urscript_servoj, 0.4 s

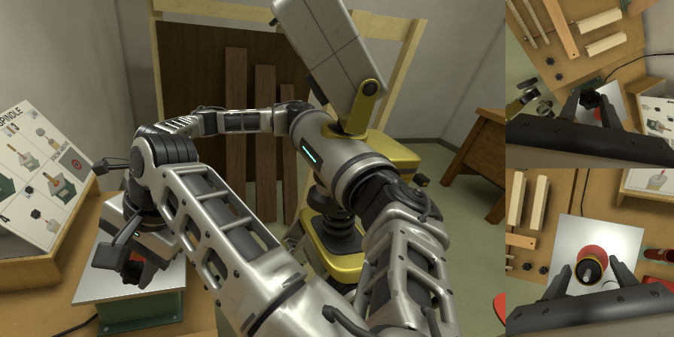R joints 80 18 -74 89 -113 89 43, 516 -9 257, 30 14 -94, 42 -91 0, 70. L joints 103 49 -85 109 -92 91 116, 469 191 344, 30 -2 -96, 79 -56 26, 36. Torso joints 425. Base. Camera 375 458 695, -23 -82 -52, -97 21 10
servoj([1.3921, 0.3075, -1.2847, 1.5584, -1.9772, 1.5515, 0.7481]) # right
rq_move(94) # right
servoj([1.7909, 0.8573, -1.4897, 1.8998, -1.6024, 1.5873, 2.0186]) # left
rq_move(172) # left
set_torso([0.425])
set_base([0.000, 0.000, 0.0000])

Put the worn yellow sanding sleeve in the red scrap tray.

servoj([1.3933, 0.3033, -1.2858, 1.5539, -1.9806, 1.5518, 0.7564]) # right
rq_move(105) # right
rq_move(197) # left
set_base([0.000, 0.000, 0.0001])
